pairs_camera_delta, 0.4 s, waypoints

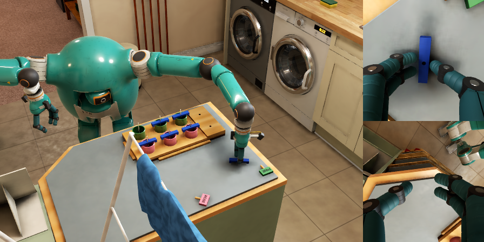R -531 18 1558, 7 74 67, 41 -64 65, 31, tips 0 -25 146, 12 24 147, -12 23 147. L 230 144 1553, 2 75 66, -8 66 -75, 18, tips 0 18 146, 12 -17 146, -12 -17 146. Base. Camera 1120, -2 -78 -62

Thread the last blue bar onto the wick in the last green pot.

R: position x=+0 y=+0 z=+0 grip=+1 thumb thumb_x=+0 thumb_y=-1 thumb_z=+0 index index_x=+0 index_y=+0 index_z=+0 middle middle_x=+0 middle_y=+0 middle_z=+0 | L: position x=+0 y=+7 z=+5 rotation rx=-0.1 ry=+0.0 rz=+0.0 grip=-18 thumb thumb_x=+0 thumb_y=-12 thumb_z=-3 index index_x=+0 index_y=+8 index_z=-2 middle middle_x=+0 middle_y=+9 middle_z=-2 | base forward=+0 left=+0 turn_left=+0.0
